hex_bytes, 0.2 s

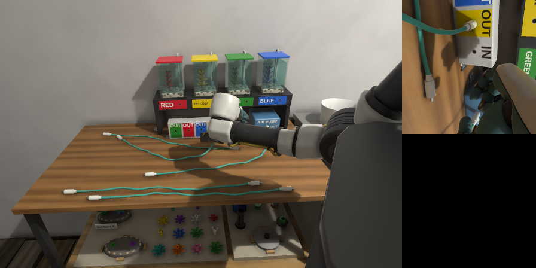R 144 414 748, 67 72 17, -30 6 95, 14, tips 17 27 106, 17 67 108, 6 43 74, -10 40 66, -22 39 59. Base. Camera 466, -2 48 88, 100 4 0

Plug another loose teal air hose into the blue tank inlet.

8967F17BE914835985DB0800800800800800800800800800800800800800800800800800800
